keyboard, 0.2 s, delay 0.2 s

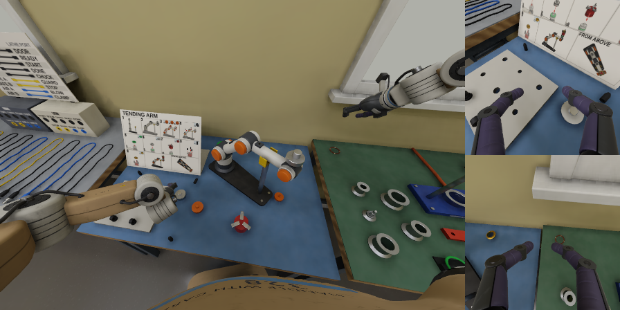R 452 325 507, 7 75 65, 99 0 -11, 29, tips 0 -23 146, 0 23 147. L -310 585 341, -45 64 62, 82 2 57, 64, tips 0 41 146, 0 -40 146. Base. Head -9 47. Camera 663, 0 73 68, 100 0 0

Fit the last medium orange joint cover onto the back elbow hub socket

L> d39 f7 s17 k3 e6 l2
